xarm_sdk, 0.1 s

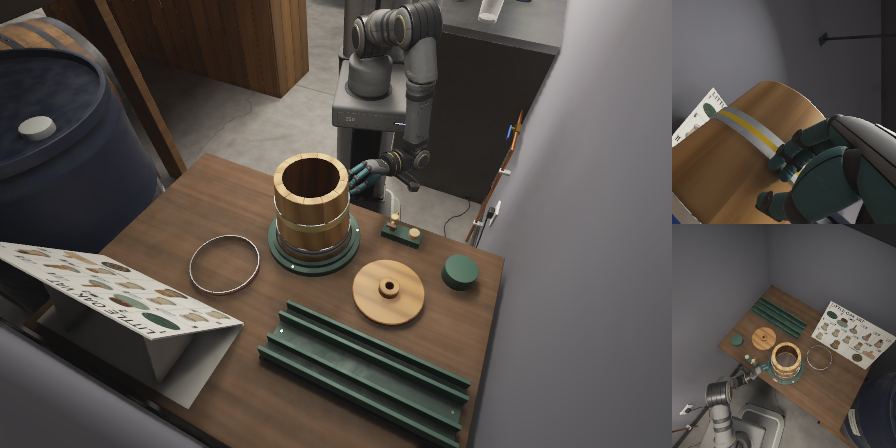R 484 -10 912, 55 -67 -50, 32 -38 87, 20, tips 13 24 105, 20 57 106, 5 56 106. Base. Camera 1113 24 1557, -62 -7 -78, -13 99 2
arm.set_servo_cartesian([483.7, -10.4, 912.4, 120.1, 0.3, 39.4])
arm.set_gripper_position(212)
arm.move_thumb(12.9, 23.7, 104.5)
arm.move_index(20.3, 56.8, 105.6)
arm.move_middle(5.4, 56.0, 105.6)
base.move(0.0, 0.0, 0.0)

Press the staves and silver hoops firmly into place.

arm.set_servo_cartesian([479.7, -5.1, 914.1, 120.0, 0.3, 39.3])
arm.set_gripper_position(265)
arm.move_thumb(12.9, 23.7, 104.6)
arm.move_index(20.8, 58.9, 105.6)
arm.move_middle(6.3, 62.7, 107.0)
base.move(0.0, -0.1, 0.0)
